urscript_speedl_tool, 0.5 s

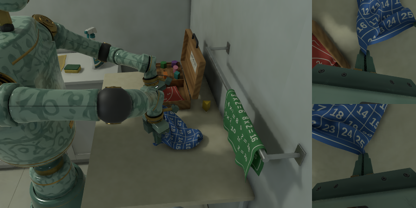R -19 746 749, 6 100 5, 58 1 -81, 2. L -16 721 926, 19 97 -18, -66 -1 -75, 3. Base. Camera 805, -2 60 80, 100 4 0

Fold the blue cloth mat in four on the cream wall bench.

speedl(in_tool([0.017, 0.061, -0.111, 0.03, 0.16, -0.20]), a=5) # right
rq_move(255) # right
speedl(in_tool([0.067, 0.000, -0.077, -0.02, 0.00, 0.07]), a=5) # left
rq_move(244) # left
set_base([0.000, 0.000, 0.000])
